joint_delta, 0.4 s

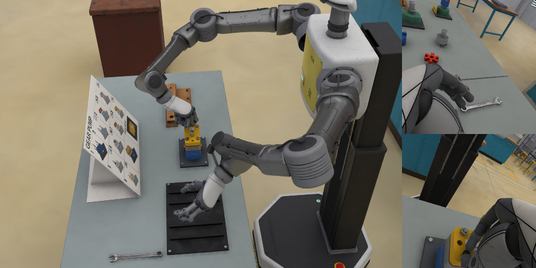R joints 84 30 -95 61 -47 88 63, 570 -32 115, -4 -5 -100, -92 39 2, 0, tips 18 39 122, 19 63 124, 7 47 72, -11 44 64. L joints 81 83 -99 127 -153 72 7, 597 382 157, 76 -27 -59, -18 -96 21, 68, tips 12 -9 134, 26 -93 135, 7 -93 135, -11 -44 71. Torso joints 765. Base. Camera 555 1336 1279, -2 -75 -66, -100 6 -3

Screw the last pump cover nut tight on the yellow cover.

R499503502502503499501507t499495500i499506500m500500506r500500505 L500500500500500501500501t500500500i500500500m500499500r500500499
